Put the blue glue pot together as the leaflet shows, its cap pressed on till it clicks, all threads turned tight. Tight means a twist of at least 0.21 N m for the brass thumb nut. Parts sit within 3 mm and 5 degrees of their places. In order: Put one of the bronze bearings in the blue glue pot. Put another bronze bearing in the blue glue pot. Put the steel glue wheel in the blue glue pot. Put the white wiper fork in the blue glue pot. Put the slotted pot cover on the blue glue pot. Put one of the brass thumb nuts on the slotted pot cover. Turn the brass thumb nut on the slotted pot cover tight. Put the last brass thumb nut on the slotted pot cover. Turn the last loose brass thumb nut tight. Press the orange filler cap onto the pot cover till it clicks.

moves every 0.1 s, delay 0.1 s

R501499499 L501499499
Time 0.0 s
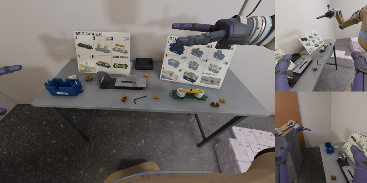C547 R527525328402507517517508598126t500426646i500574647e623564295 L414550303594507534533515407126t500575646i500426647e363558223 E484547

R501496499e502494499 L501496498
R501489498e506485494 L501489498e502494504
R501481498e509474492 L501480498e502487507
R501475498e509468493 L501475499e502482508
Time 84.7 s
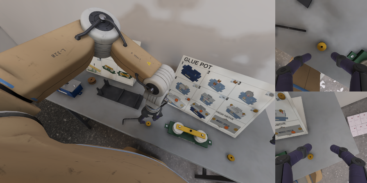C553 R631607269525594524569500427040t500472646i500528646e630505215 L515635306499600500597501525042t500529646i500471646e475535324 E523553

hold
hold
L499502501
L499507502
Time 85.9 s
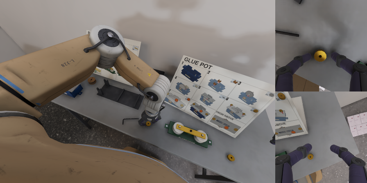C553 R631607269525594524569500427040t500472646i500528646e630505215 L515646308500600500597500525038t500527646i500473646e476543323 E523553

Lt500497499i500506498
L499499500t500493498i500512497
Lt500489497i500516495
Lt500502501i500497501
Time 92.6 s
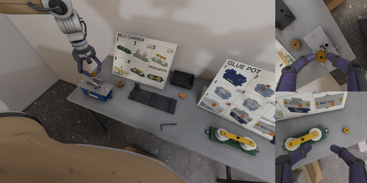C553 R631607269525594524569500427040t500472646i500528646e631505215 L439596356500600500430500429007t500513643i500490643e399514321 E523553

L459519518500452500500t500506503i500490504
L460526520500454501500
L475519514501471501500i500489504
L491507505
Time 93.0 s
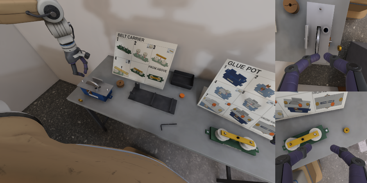C553 R631607269525594524569500427040t500472646i500528646e631505215 L422606364501600499491499400015t500516646i500485645e395521321 E523553

hold
L501497498501500500500
hold
hold
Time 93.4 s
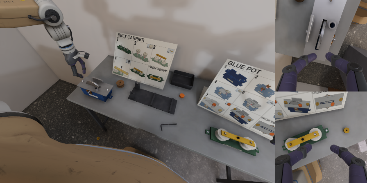C553 R631607269525594524569500427040t500472646i500528646e631505215 L421606365500600500494500400018t500518646i500483646e394521320 E523553

L500499499500500500500
hold
hold
hold
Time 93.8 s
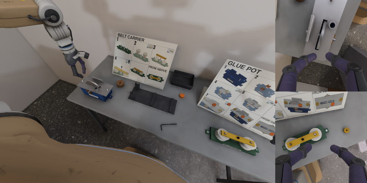C553 R631607269525594524569500427040t500472646i500528646e631505215 L421606365500600500494500400018t500518646i500483646e395521320 E523553

hold
hold
hold
hold
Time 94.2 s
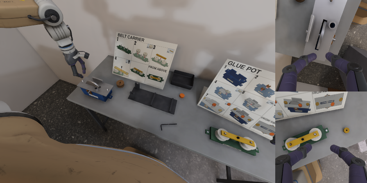C553 R631607269525594524569500427040t500472646i500528646e631505215 L421606365500600500494500400018t500518646i500483646e395521320 E523553

hold
hold
hold
L499498501501506500500t500509500i500491500
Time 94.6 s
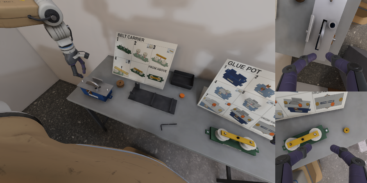C553 R631607269525594524569500427040t500472646i500528646e631505215 L421606365500600500494500400018t500518646i500483646e395521320 E523553

L498498503501514500500t500512500i500488500
L497499507502526501500
L496499510503536502500
L495499513504544502500
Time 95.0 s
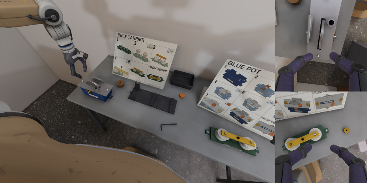C553 R631607269525594524569500427040t500472646i500528646e631505215 L420606367500600502467502406040t500529646i500472646e396521321 E523553

L495498514504548503500
L495498514504549504500
L494498515505550505500
L494499514504549506500e503504503
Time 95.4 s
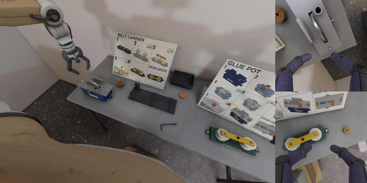C553 R631607269525594524569500427040t500472646i500528646e631505215 L418606374499600508414503449042t500530646i500471646e397520322 E523553

L494499514504550506500e503507504
L494499514504550507500e504504504
L495498515504550508500e505503504
L495498515504550509500e506503505
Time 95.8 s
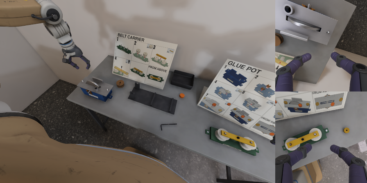C553 R631607269525594524569500427040t500472646i500528646e631505214 L416606381498599515402495519042t500530646i500471646e398522323 E523553

L495499514503549510500e505504504
L495499514503550511500e505505504
L494499514503549511500e505505504
L494498515503549512500e505505504
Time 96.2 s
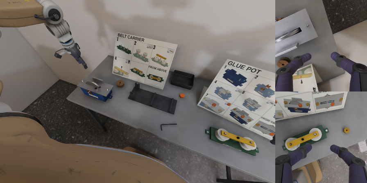C553 R631607269525594524569500427040t500472646i500528646e631505214 L414606387497598520440482578042t500530646i500471646e399524324 E523553

L495498515503549512500e505505504
L495499513503546512500e505504504
L495499512503541512500e504504503
L497498509502530510500e505503503
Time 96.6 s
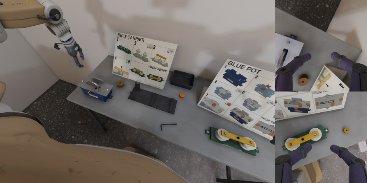C553 R631607269525594524569500427040t500472646i500528646e631505214 L411606394496596526505474596042t500530646i500471646e400525325 E523553

L498498505501519506500
L499498501501510503500
hold
hold
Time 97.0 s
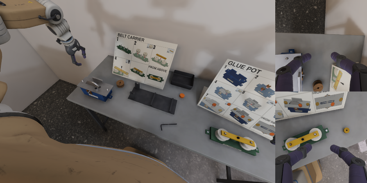C553 R631607269525594524569500427040t500472646i500528646e631505214 L410606396496596529531474591042t500530646i500471646e401526325 E523553

hold
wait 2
L501498498
hold
L501498498
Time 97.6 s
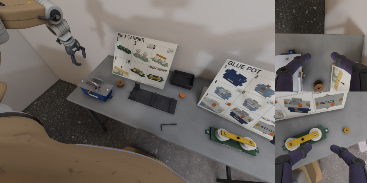C553 R631607269525594524569500427040t500472646i500528646e631505214 L411606396496596529531474591042t500530646i500471646e400525325 E523553

hold
hold
hold
B497500500
B489500500
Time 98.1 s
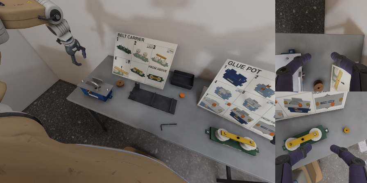C553 R631607269525594523569500427040t500472646i500528646e631505214 L411606396495596529531474591042t500530646i500471646e400525325 E523553

B478500500
B466500500
B455500500
B446500500
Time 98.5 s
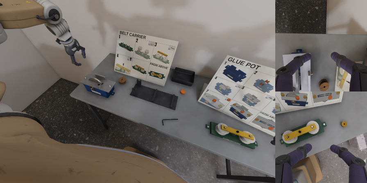C553 R631607268525594524569500427040t500472646i500528646e630505212 L410606395496596529531474591042t500530646i500471646e399525323 E523553

B439500500
B436500500
B432500501
B432500501
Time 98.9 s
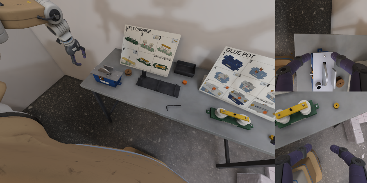C553 R631607269525594524568500427040t500472646i500528646e631505214 L411606396495596529531474591042t500530646i500471646e400525325 E523553

B435500500
B441500500
B448500500
B458500500
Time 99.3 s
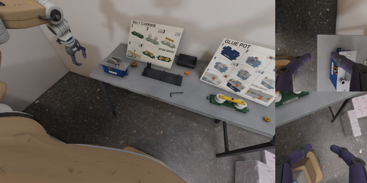C552 R632607270525594524568500427040t500472646i500528646e631505216 L411606397496596529531474591042t500530646i500471646e401526327 E523553

B468500500
B480500500
hold
hold
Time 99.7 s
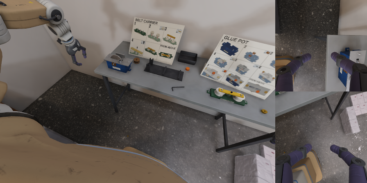C552 R632607270525594524569500427040t500472646i500528646e631505216 L411606397496596529531474591042t500530646i500471646e402526327 E523553

hold
hold
hold
hold
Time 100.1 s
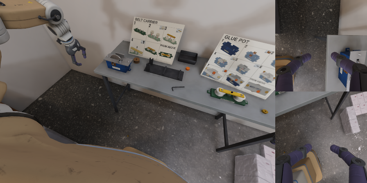C553 R631607269525594524569500427040t500472646i500528646e631505214 L411606396495596529531474591042t500530646i500471646e400525325 E523553

hold
hold
hold
hold
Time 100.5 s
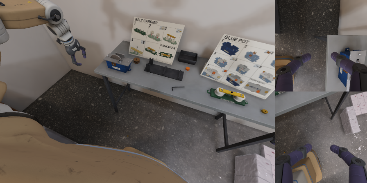C553 R631607269525594524569500427040t500472646i500528646e631505214 L411606396496596529531474591042t500530646i500471646e400525325 E523553

L500499497t500501500i500499500
L500504492499502501500
L501511486497505502500
L501523475495510504500
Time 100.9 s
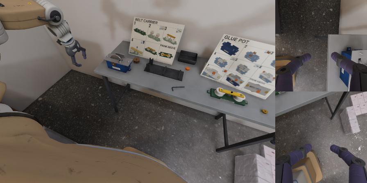C553 R631607269525594524569500427040t500472646i500528646e631505214 L411609394495596527534476591044t500530646i500470646e399526325 E523553

L501533465493514505500e488516495
L501541457491517505500
L502544454490519505500
L502546451489520505500e494520498
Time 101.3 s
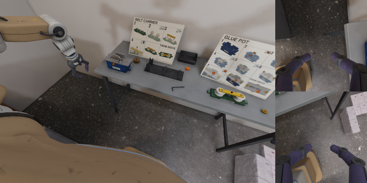C553 R631607269525594524569500427040t500472646i500528646e631505214 L412626377493598517557490582044t500530646i500470646e394533322 E523553

L502545452489520505500
L502546452489520504500
L502546451489520503500e502524501
L502546451489520502500
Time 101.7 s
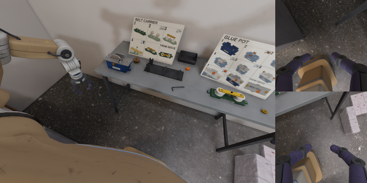C553 R631606269525594524569500427040t500472646i500528646e631505214 L412645357489599504578506562044t500530646i500470646e393542322 E523553

L502546450488520501500
L500542450488520500500e507527500
L498540447488520500500
L496537445489520499500
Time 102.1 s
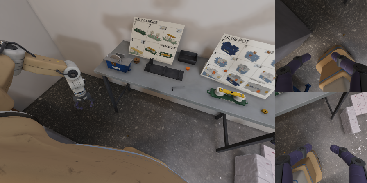C553 R631607269525594524569500427040t500472646i500528646e631505215 L412665335486599490592517534044t500530646i500470646e396553321 E523553

L495534444489519499500e503526494
L494532443488519498500
L493533441488520498500
L494533442488519497500e508530491
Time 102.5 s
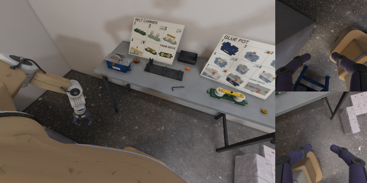C553 R631607269525594524569500427040t500472646i500528646e631505215 L410680311483596478598518504044t500530646i500470646e398564319 E523553

L494533442487519496500e509533488
L494532443487519495500e512532488
L493532442488518495500e516533488
L494531445489517495500
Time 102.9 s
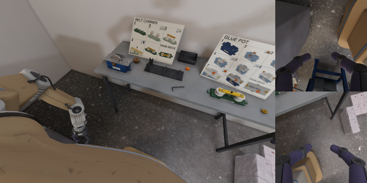C553 R631607269525594524569500427040t500472646i500528646e631505215 L408694287481592465596510474044t500530646i500470646e403578314 E523553

L495527452490515495500
L496520464492511496500
L497512478495507497500
L499505489
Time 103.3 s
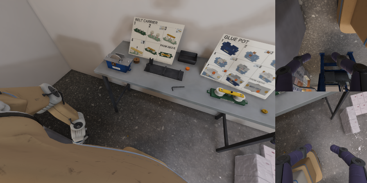C553 R631607270525594524569500427040t500472646i500528646e631505215 L406703271479588457590500457044t500530646i500470646e409588309 E523553

hold
L499499499500500500500
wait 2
L500499500 B499501496
B498502489
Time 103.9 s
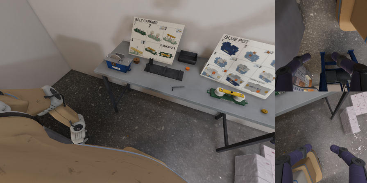C553 R631607270525594524569500427040t500472646i500528646e630505214 L406704270479588457590500457044t500530646i500470646e409588308 E523553

B497504480
B496505472
B495507463
B494509456
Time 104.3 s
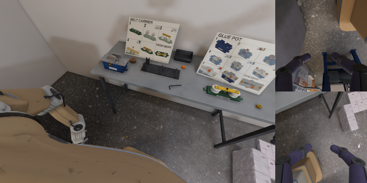C553 R631607269525594524569500427040t500472646i500528646e630505213 L406704270479588457590500457044t500530646i500470646e410588309 E523553

B492510449
B491511442
B491512436
B490514430
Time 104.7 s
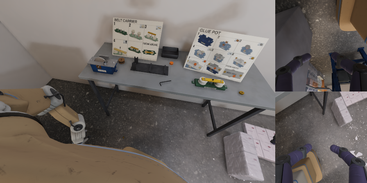C553 R631607269525594524569500427040t500472646i500528646e629505211 L406704270479588457590500457044t500530646i500470646e410588310 E523553

B489514427
B489515423
B489516420
B488517417
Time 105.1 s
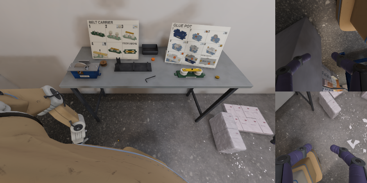C553 R631607270525594524569500427040t500472646i500528646e629505211 L406704270479588457590500457044t500530646i500470646e410588311 E523553

B488517416
B488516416
B488516416
B488516418
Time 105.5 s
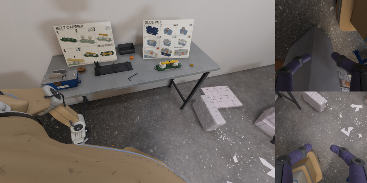C553 R632606270525594524569500427040t500472646i500528646e629505211 L406704270479588457590500457044t500530646i500470646e411588311 E523553

B489517418
B489516422
B489515423
B490513430
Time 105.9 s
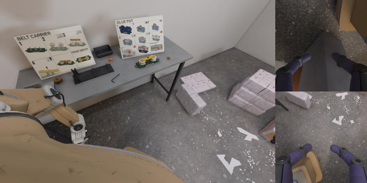C553 R632607270525594524569500427040t500472646i500528646e630505211 L406704270479588457590500457044t500530646i500470646e411588310 E523553

B491513436
B491512441
B492510447
B493509454
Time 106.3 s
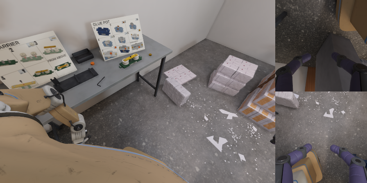C553 R632607270525594524569500427040t500472646i500528646e630505212 L406704270479588457590500457044t500530646i500470646e410588310 E523553

B495508462
B496506469
B497504479
B498502486
